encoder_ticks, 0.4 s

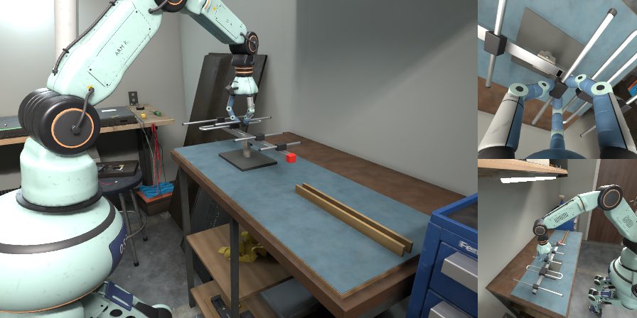R joints -40 30 79 -7 63 -65, 426 363 153, 1 0 -100, -31 95 0, 23, tips 0 -13 145, 20 11 146, -20 11 146. Torso joints 230. Base. Camera 215 -677 396, 17 92 -35, 98 -18 0
1590,2392,2948,1968,2766,1309,23,0,-13,145,20,11,146,-20,11,146,230,0,0,2048

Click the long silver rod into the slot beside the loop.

1590,2386,2987,1966,2733,1314,8,0,10,131,-14,-6,123,14,-7,123,230,0,0,2048
